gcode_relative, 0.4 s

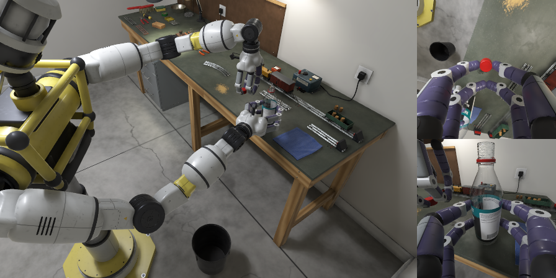R 960 400 988, 57 81 -14, 82 -57 4, 65, tips 29 -45 234, 29 46 234, -29 47 234, -29 -46 234. L 865 561 1005, 5 1 -100, 48 88 3, 27, tips 29 25 235, 29 -28 234, -29 -10 228, -29 10 229. Camera 699 -719 1858, -3 72 -70, 100 4 -1

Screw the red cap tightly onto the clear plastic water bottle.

T1 G91 G1 X-0.8 Y0.0 Z10.8 A0.2 B-6.3 C-0.1 S50.2
T2 G91 G1 X6.8 Y-8.4 Z98.3 A-2.8 B-4.3 C23.5 S12.3
